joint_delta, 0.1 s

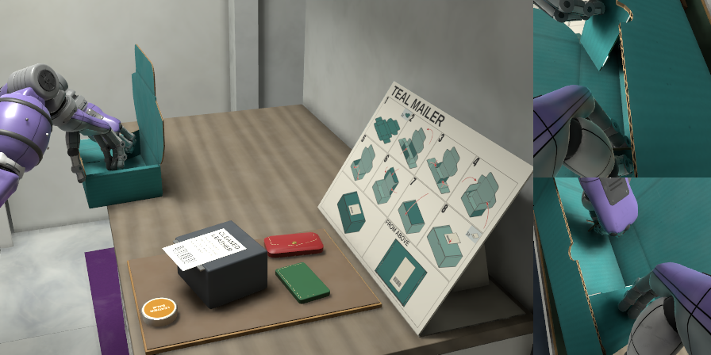R joints 66 35 -39 129 35 -96 11, 468 -111 80, 11 -25 -96, 76 64 -8, 66, tips 15 5 125, 21 88 126, 5 85 125, -13 89 122. L joints 53 25 -39 119 10 -73 -20, 537 84 29, 52 35 -78, -55 83 0, 0, tips 13 -39 124, 22 -50 126, 3 -51 124, -13 -52 120. Torso joints 377. Base. Camera 452 -1327 633, 27 86 -44, 95 -30 0

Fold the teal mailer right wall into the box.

R502513513479549519458502t500500500i500500500m499504501r500500500 L499499501497504501501500t511464481i496526487m501509496r501504498 B500500500
